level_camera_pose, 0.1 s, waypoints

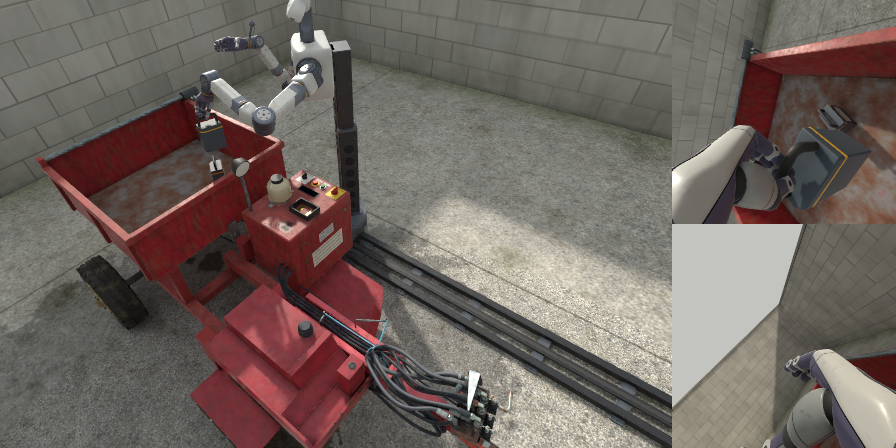R -638 746 2200, -14 -9 -99, -97 -19 16, 96, tips 15 -12 123, 21 106 124, 4 106 125, -13 107 122, -28 104 102. L -694 924 1749, -30 89 -34, 40 -21 -89, 0, tips 17 -44 123, 20 -55 125, 4 -56 125, -12 -57 121, -27 -52 110. Base. Camera 2092, -4 69 72, 100 6 0
R340686800486491401403481516096t500500500i500500500m500500500r500500500l500500500 L327731687470589466540479411000t500500500i500500500m500500500r500500500l500500500 B500500500

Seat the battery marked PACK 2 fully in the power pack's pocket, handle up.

R341686800486491401403481516096 L327728688469589467537479409001t503470483i500521491m501508495r500503499
